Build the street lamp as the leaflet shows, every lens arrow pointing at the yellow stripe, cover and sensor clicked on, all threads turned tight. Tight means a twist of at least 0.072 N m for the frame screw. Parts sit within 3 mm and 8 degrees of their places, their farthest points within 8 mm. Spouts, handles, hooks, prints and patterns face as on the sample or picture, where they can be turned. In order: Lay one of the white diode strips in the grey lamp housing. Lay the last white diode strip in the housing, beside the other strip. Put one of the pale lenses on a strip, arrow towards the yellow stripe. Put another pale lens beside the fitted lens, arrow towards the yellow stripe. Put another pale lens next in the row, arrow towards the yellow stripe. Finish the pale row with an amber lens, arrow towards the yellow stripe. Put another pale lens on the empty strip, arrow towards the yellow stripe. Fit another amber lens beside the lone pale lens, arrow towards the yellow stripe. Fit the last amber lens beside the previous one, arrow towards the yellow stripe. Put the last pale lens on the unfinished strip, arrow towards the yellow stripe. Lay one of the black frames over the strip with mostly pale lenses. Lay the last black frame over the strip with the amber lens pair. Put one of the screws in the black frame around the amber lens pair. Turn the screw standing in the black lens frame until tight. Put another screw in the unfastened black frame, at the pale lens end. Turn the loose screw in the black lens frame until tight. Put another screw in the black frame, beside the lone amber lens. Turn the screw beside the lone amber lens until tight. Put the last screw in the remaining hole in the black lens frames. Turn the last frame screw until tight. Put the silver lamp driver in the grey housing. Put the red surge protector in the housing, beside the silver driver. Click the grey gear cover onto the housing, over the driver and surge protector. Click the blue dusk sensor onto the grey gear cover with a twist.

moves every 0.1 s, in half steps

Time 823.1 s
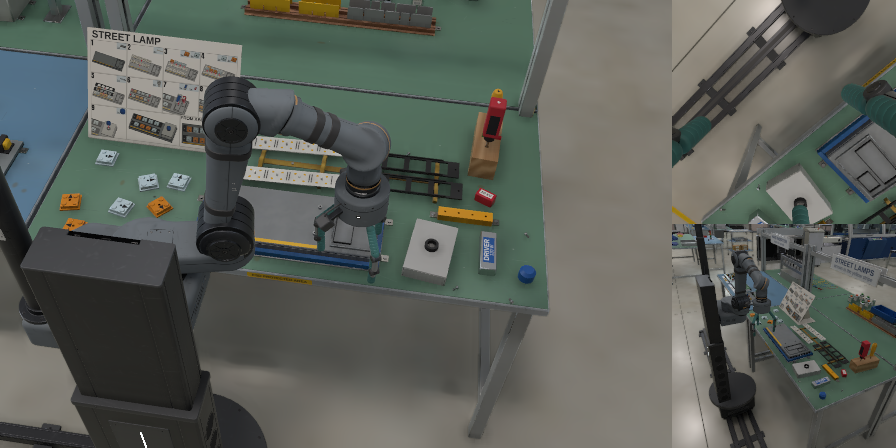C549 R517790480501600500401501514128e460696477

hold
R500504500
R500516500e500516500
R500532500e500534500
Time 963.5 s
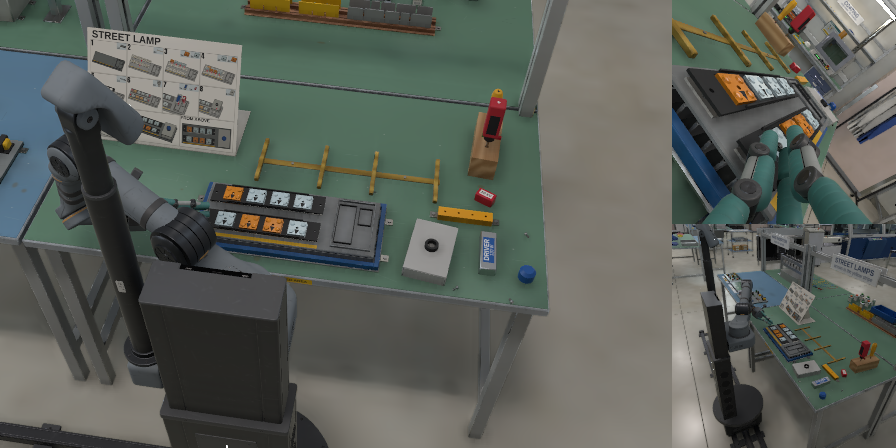C549 R426841552597516520516401503011e370772528

hold
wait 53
R500502500
R500504500
R500506500
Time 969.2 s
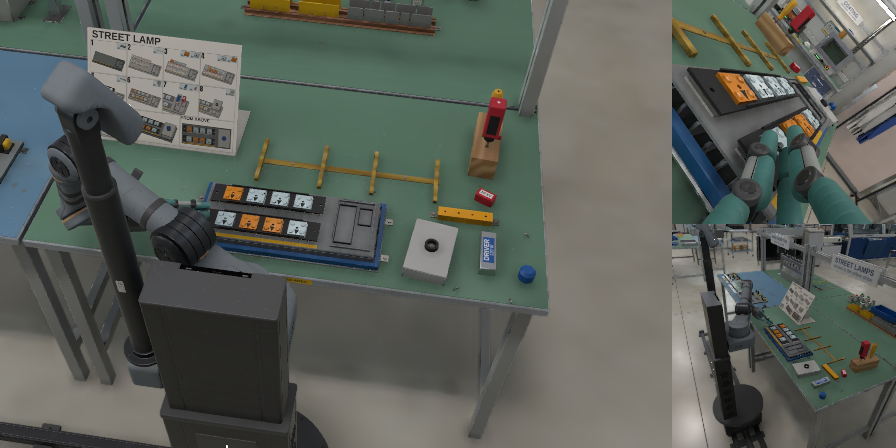C549 R427841552597516520516401503011e370772528

R498508501
R497508499
R499506498
R500506500
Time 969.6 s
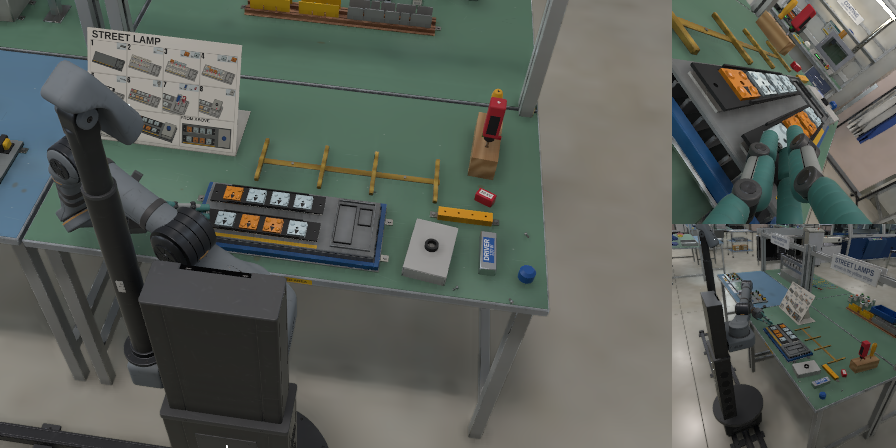C549 R426843552597516520516401503011e369774528

R500506500
hold
R500504500
R500506500
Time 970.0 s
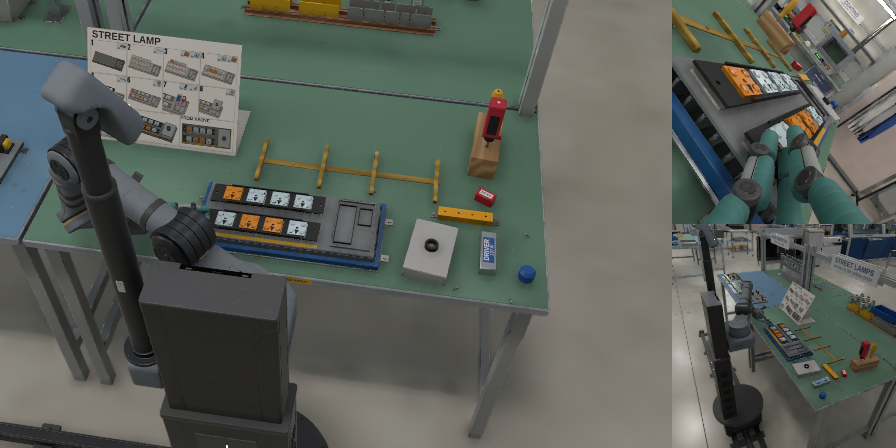C549 R426844552597516520516401503011e369775528

R499506498
R499504498
hold
hold
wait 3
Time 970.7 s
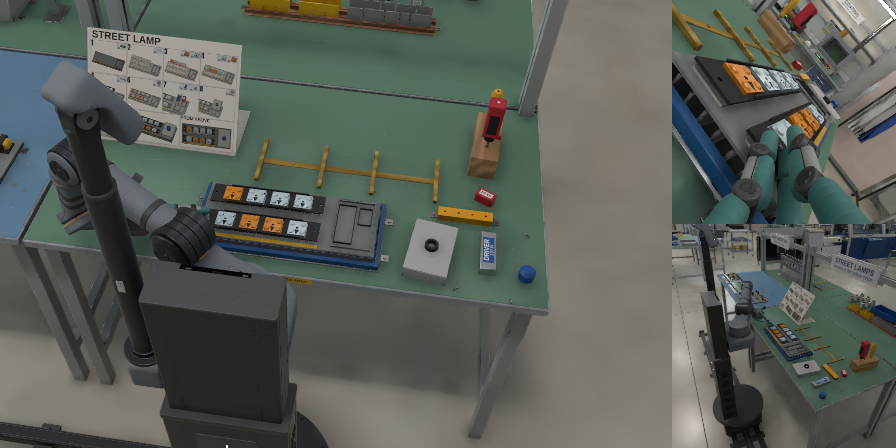C549 R426844552597516520516401503011e369776528

R500500500500500500510
R500500500500500500504
R498500501500500500506
R494498500
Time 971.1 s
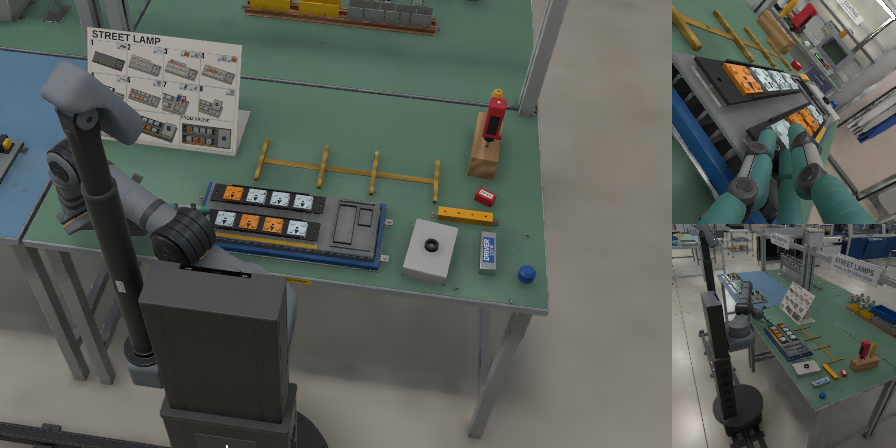C549 R426844552597516520516401503017e369776528

R484494496
R484484496501500502500
R491472497500500506511
R500474500499502525500
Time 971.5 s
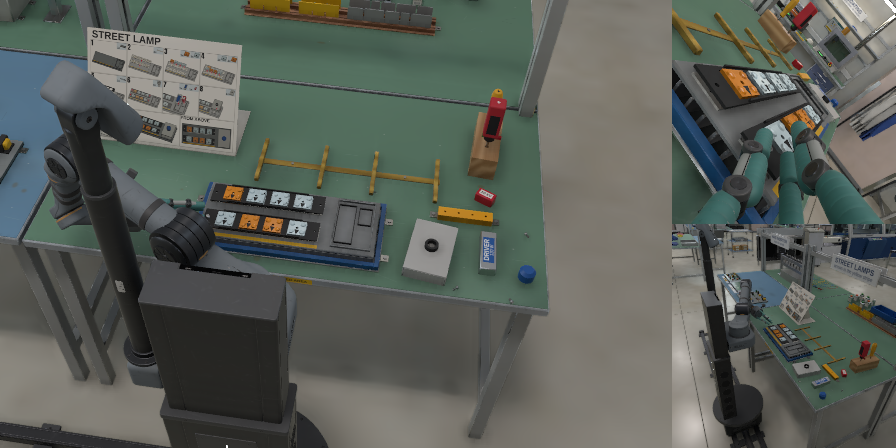C549 R423840551596521520520402504025e369771526

R509480501502504547500
R513488502503506564500
R515494500501510571500e620360473
R511496501500512573500
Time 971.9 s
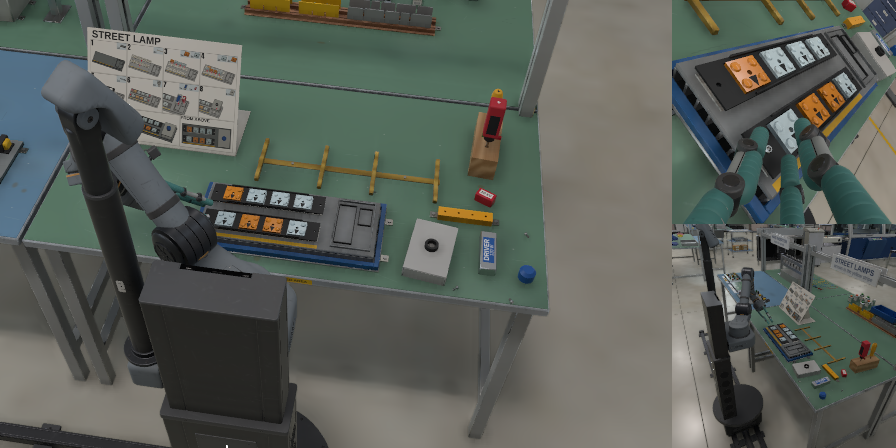C549 R426838551576563515564423500030e388743523

R506496500498514574500
R509496501495516573500
R509496501493516573500
R504498501491516572500
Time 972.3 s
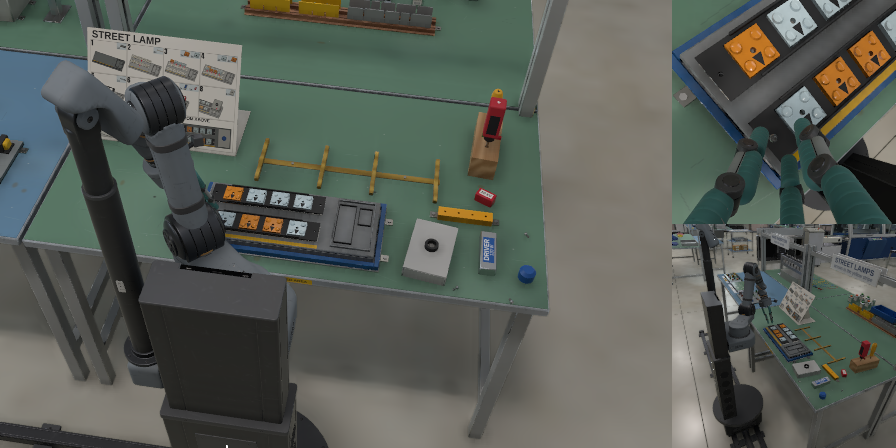C549 R427837551533594506594467492030e421725513

R501500502490516568500
R499508504493514552500
R499518504495508533500
R499516503496504516500
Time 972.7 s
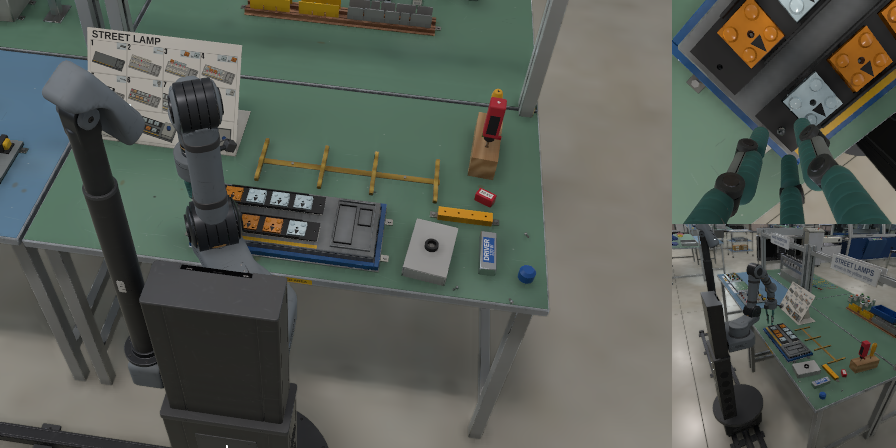C549 R428839552501600501599499485030e439723511

R500508500
hold
hold
R499506503500500500483
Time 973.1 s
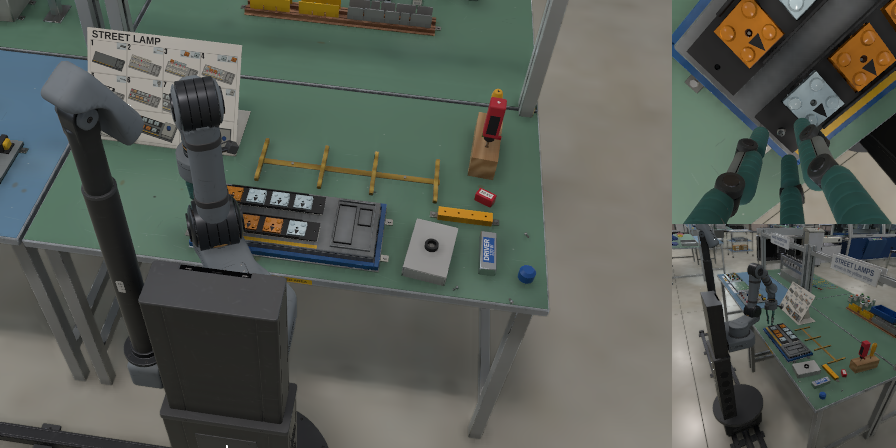C549 R428839552500600500599500484030e439723513

R499512504
R501514504
R501514502
R501512502
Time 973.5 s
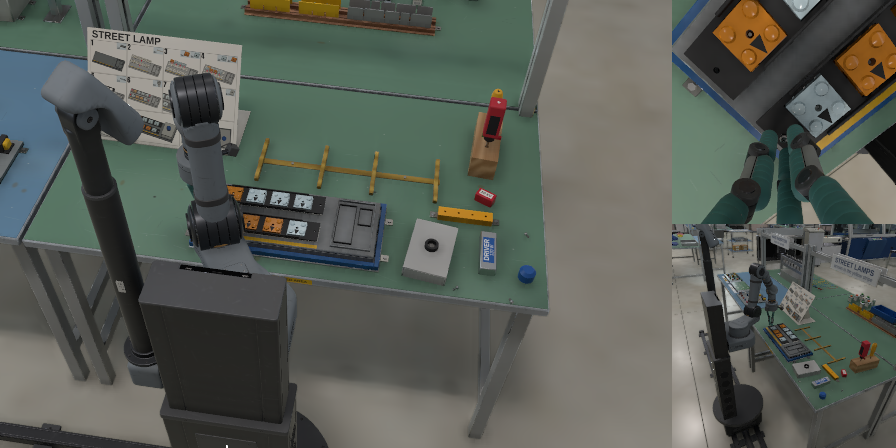C549 R428842553500600500599500484013e439723516

R500512500
hold
hold
hold
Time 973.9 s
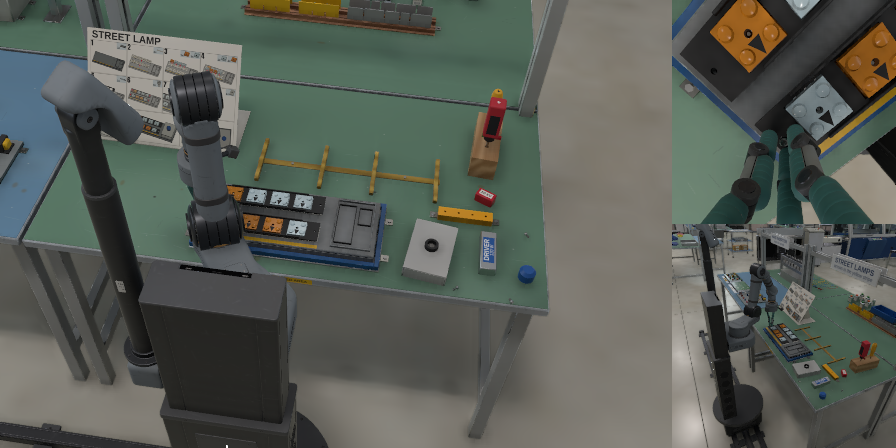C549 R428844553500600500599500484013e438724517

R500500500502500499487
hold
hold
hold
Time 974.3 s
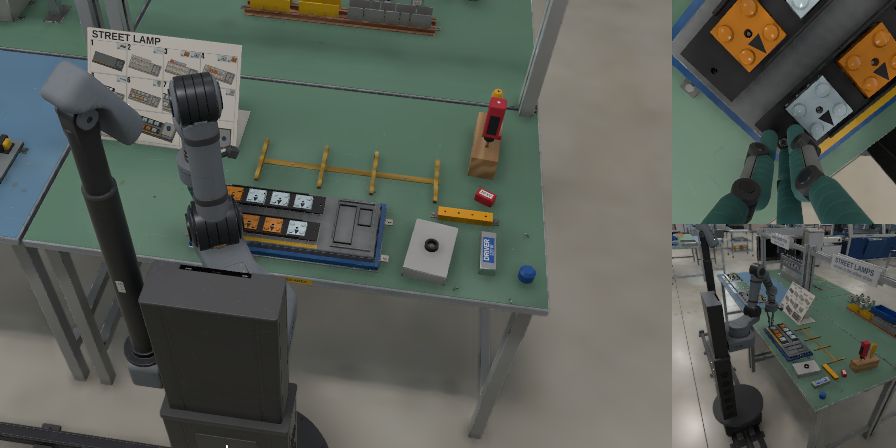C549 R428844553500600501599500484013e438724517

hold
hold
hold
hold
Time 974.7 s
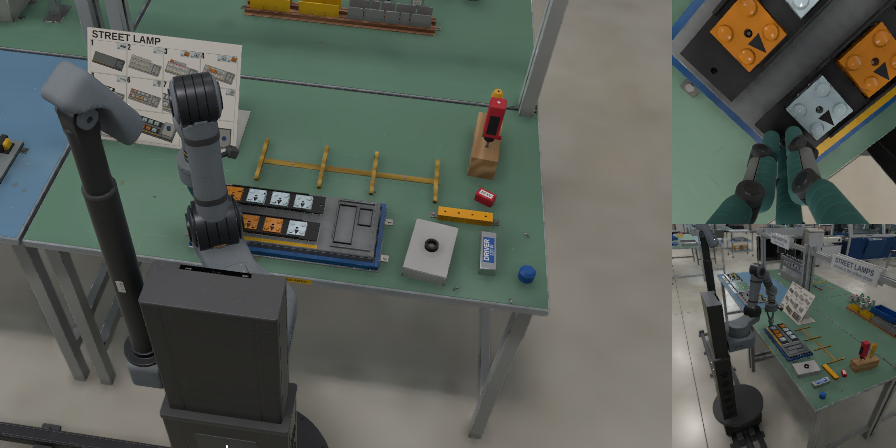C549 R428844553500600501599500484008e438724517

hold
hold
R501500502500526500500
R501500502500572500500
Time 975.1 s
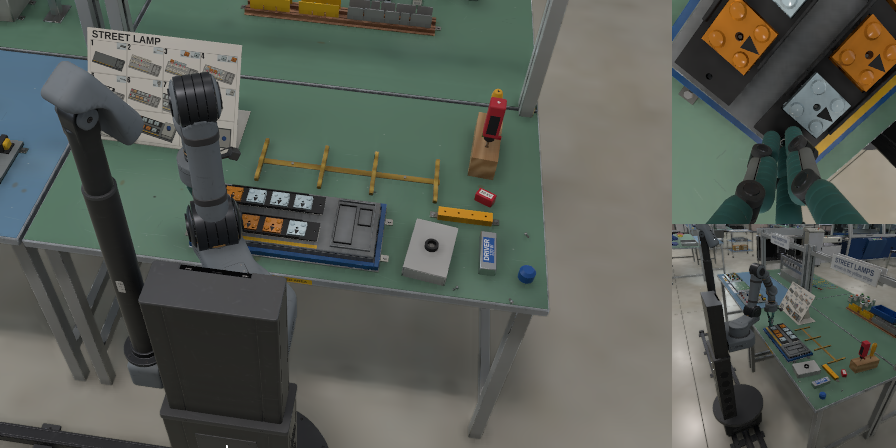C549 R428844553500600501595500470007e438724517

R500500500500604500500
R498500501500614500500
R498500501500614500500e477502494
R498500501500614500500
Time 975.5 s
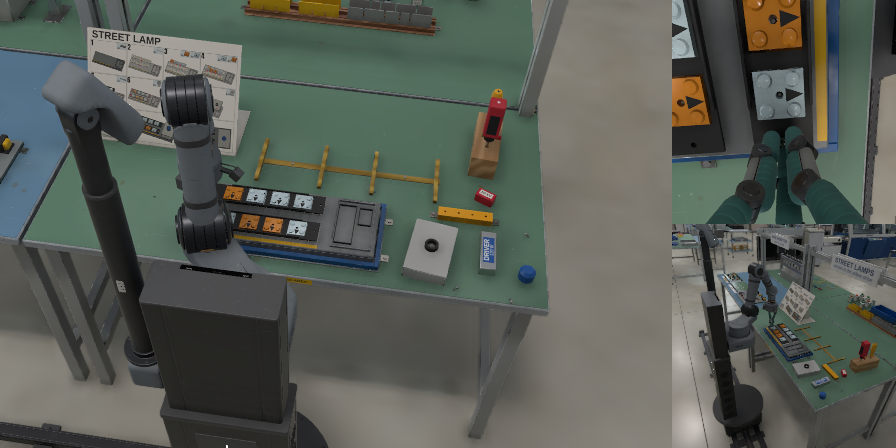C549 R428844553500600501540500408007e434724516

R498500501500616500500
R498500501500616500500
R498500501502616499500
R498500501502616499500
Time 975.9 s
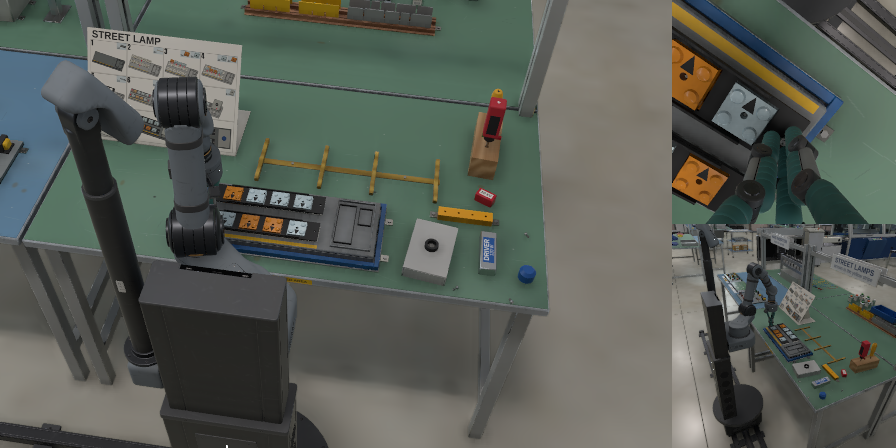C549 R428844553501600501455501411007e431724515

R498500501500614500500
R498500501501614502500
R498500501503616501500
R498500501502616499500
